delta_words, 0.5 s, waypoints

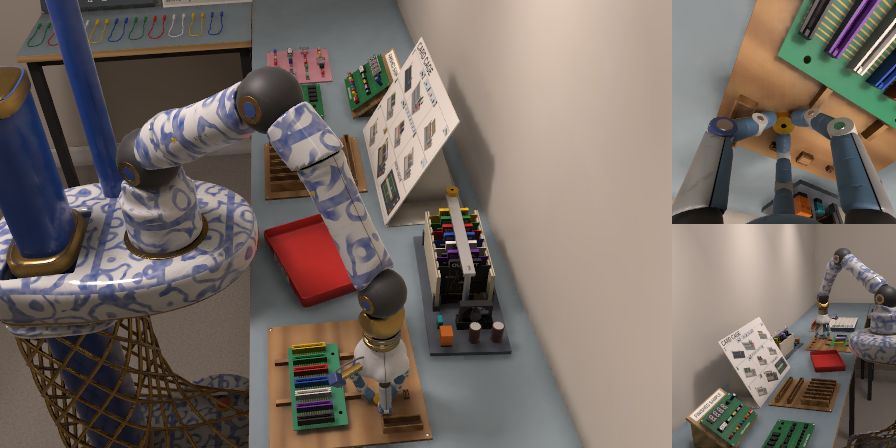R 45 984 745, 0 100 0, -10 0 100, 20, tips 0 -18 145, 16 8 145, -16 8 146. Base. Camera 1003, -2 63 78, 100 3 0

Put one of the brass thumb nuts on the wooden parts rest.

R right 0 tipaway 0 open 4t500499500i501501500m499501500
